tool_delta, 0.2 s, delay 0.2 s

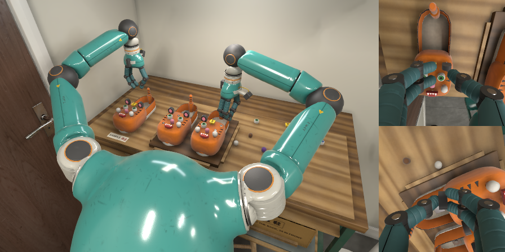R 138 528 726, 0 100 0, -71 0 -70, 6, tips 0 -11 145, 12 13 146, -12 12 146. L -240 492 917, -1 100 0, 91 1 -41, 16, tips 0 17 146, 12 -16 147, -12 -16 146. Base. Camera 678, -2 62 78, 100 3 0

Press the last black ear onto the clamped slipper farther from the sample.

R476522492500499459494t500519491i500482492m500483492 L500500500500500500501t500500500i500500500m500500500 B500500500
